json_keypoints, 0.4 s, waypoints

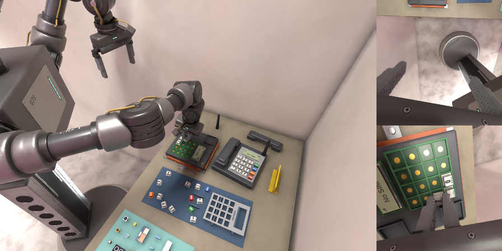R 593 -14 63, -12 19 -97, -78 59 21, 13. L 375 71 394, 0 0 -100, -76 -65 0, 110. Base. Camera 495 -614 754, 12 69 -71, 98 -19 -1
{"right": {"points": [606.7, -37.0, 180.4, 605.8, -23.5, 60.0, 579.9, -3.8, 67.0]}, "left": {"points": [375.5, 70.3, 514.4, 326.1, 28.2, 394.3, 424.6, 113.0, 394.5]}, "base": [0.0, 0.0, 0.000]}

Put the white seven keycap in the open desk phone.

{"right": {"points": [607.0, -39.0, 174.6, 605.4, -24.9, 54.5, 581.1, -6.3, 61.0]}, "left": {"points": [375.7, 70.0, 514.4, 326.6, 27.5, 394.3, 424.3, 113.2, 394.4]}}
